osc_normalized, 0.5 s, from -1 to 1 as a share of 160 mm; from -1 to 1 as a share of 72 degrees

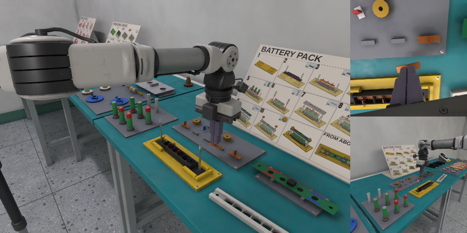R 795 -206 62, 1 0 -100, 45 -89 1, 0. Base. Camera 506 -689 409, 30 84 -45, 94 -34 -1

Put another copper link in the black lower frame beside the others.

[-0.465, -0.050, -0.042, -0.005, 0.006, -0.118, 1.00, 0.000, 0.000, 0.000]
